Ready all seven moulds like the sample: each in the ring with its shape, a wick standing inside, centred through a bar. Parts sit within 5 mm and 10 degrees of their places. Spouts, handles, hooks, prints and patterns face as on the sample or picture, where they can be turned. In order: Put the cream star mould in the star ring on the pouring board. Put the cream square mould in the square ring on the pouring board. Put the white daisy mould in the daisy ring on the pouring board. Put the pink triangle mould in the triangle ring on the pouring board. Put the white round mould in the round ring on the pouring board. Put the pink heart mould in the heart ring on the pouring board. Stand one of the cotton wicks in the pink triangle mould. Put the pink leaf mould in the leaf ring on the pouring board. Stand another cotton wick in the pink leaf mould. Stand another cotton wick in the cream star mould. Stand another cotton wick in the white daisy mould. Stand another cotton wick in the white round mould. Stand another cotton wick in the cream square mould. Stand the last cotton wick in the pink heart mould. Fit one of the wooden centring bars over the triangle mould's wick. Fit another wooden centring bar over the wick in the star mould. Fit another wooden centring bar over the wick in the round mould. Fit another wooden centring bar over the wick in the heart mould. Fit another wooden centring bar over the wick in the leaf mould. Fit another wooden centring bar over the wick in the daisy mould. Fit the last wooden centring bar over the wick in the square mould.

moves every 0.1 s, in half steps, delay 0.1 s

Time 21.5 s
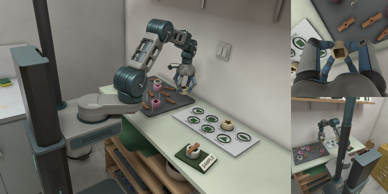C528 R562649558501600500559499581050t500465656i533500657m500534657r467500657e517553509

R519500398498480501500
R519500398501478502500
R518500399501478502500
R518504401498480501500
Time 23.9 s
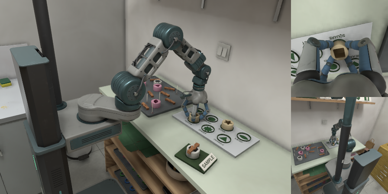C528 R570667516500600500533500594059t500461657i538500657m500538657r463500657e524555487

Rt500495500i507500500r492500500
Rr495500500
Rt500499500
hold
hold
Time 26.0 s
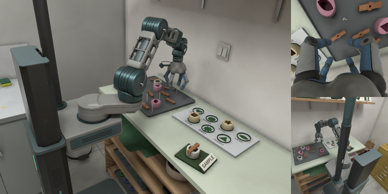C528 R546649579500600499560500580070t500455658i545500657m500545657r456500657e510555521

R459500606500514500500
R461500606500514500500
R461500606502514499500e483540574
R460500604502514499500e481546575
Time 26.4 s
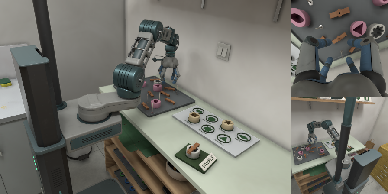C528 R538649599500600499567500574070t500455658i545500657m500545657r456500657e507562538

R460502604502514499500
R458504604502514499500
R460510598500512500500
R467516585500508500500
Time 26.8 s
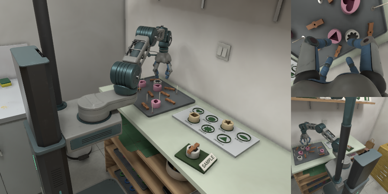C528 R528651623500600499575501566070t500455658i545500657m500545657r456500657e501574556

R479522561502504499500
R490524534
R498516513
hold
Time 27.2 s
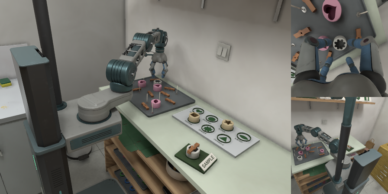C528 R526655629500600500576501565070t500455658i545500657m500545657r456500657e498583563

R501502502
hold
hold
hold
R499516498
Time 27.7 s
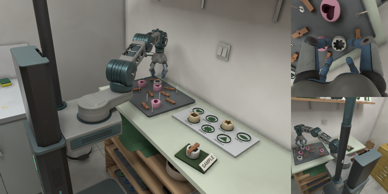C528 R526655630500600500576500565070t500455658i545500657m500545657r456500657e498583563

R499536498
R499550498
R500554500t500505499i496500500m500496500r505500500
R500544500t500505499
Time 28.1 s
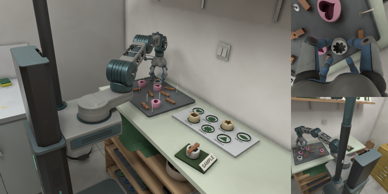C528 R526664629500600500576500565069t500457657i544500657m500544657r456500657e499586564

R500530500t500505500i496500500
R500514500t500504500i496500500m500496500r504500500
Rt500504500i496500500r504500500
Rt500504500i496500500m500496500r504500500
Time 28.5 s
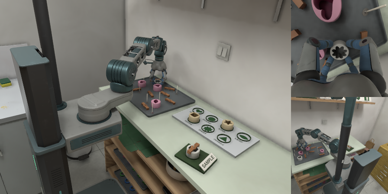C528 R526668629500600500576500565057t500463657i538500657m500539657r463500657e499588564

Rt500504500i496500500m500496500r504500500
Rt500499500i501500500m500500501r499500500
Rt500504499i494500498m500494498r507500498
R500496500t500509497i486500495m500486495r515500495
R500480500t500513495i480500493m500480493r521500492
R500458500r519500493
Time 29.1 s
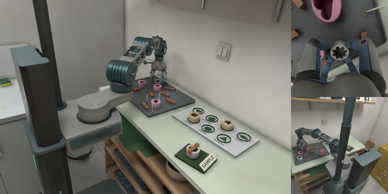C528 R526666629500600500576500565051t500466656i535500656m500536657r465500657e499587564

R501430496500502500500
R505414488
R518426457500504500500t500510497e516444457
R533454423500506500500e529434431
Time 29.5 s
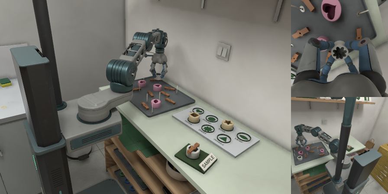C528 R527652626500600500577500564050t500467656i535500656m500535656r466500657e499578560

R545478401500508500500e534434419
R544492397498508501500
R542498397498510501500
R545498394498510501500
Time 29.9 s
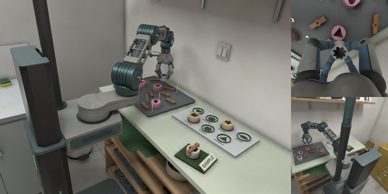C528 R537649605501600500581499559049t500467656i534500656m500535656r467500656e506565542

R547498394501510502500
R545500394501510502500
R545500394498512501500
R545498394498512501500
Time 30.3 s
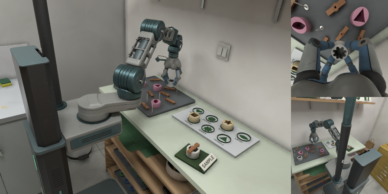C528 R547649582500600500585500553049t500467656i534500656m500535656r467500656e510557526

R546498396500510500500
R545498394500510500500
R545498394498510501500e517488430
R546500396498510501500
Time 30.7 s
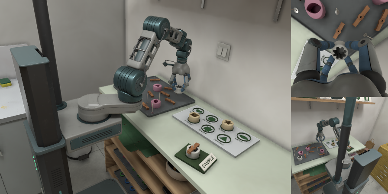C528 R556649560500600500589500546049t500467656i534500656m500535656r467500656e514552511

R546500396500510500500
R546498396500512500500
R545498394498512501500
R545500394498510501500
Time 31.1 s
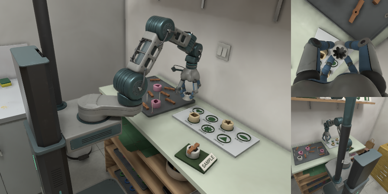C528 R568649535500600500592500538049t500467656i534500656m500535656r467500656e517550498

R545500394500510500500
R546498396500510500500
R546500396500510500500
R546502396498510501500
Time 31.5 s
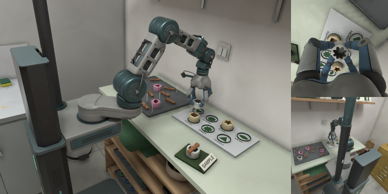C528 R576649516500600500595500532049t500467656i534500656m500535656r467500656e520549486

R543506401498508499500
R539512413499506498500
R526520440500504500500
R515524466
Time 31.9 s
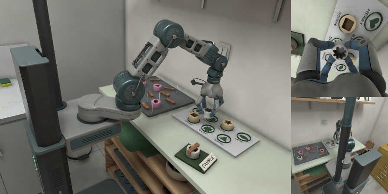C528 R584652497500600500596500527049t500467656i534500656m500535656r467500656e524551478

R507516488
R503506495
hold
R500500500
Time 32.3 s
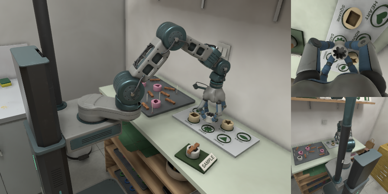C528 R585653496500600500596500527049t500467656i534500656m500535656r467500656e525552477

hold
hold
R500520500
R500540500500498500500e513518496
R500550500
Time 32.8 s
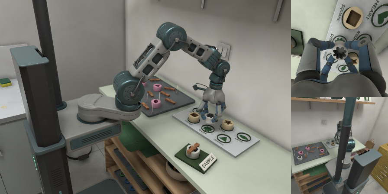C528 R585658496500600499596500528049t500467656i534500656m500535656r467500656e527554477

R502550499
R500540500500498500500
R500528500t500507498i487500496m500487496r513500496
R498512501t500502500i496500499m500496499r504500499
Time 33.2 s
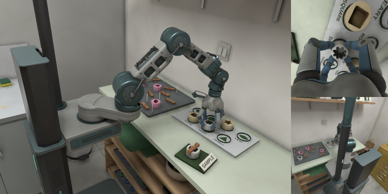C528 R585667496500600499596500529050t500467656i535500656m500535657r466500657e530558478

Rt500499500i501500500m500501500r499500500
Rt500497500i503500500m500503500r497500500
R500500500t500495500i505500500m500505500r495500500
Rt500492500i507500500m500507500r492500500
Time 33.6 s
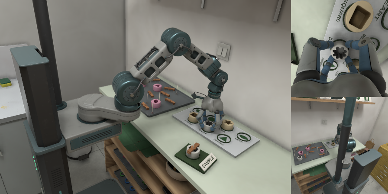C528 R585667496500600500596500529057t500463657i538500657m500539657r463500657e530558478

hold
Rt500496501i504500501m500503501
hold
hold
R500480500
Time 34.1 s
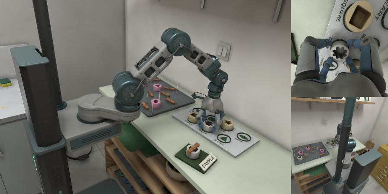C528 R585667496500600500596500529069t500456658i544500657m500544658r456500657e530558478

R501456502t500499500i501500500m500501500r499500501
R496432507
R489420518500502500500r499500500
R475436547500506500500
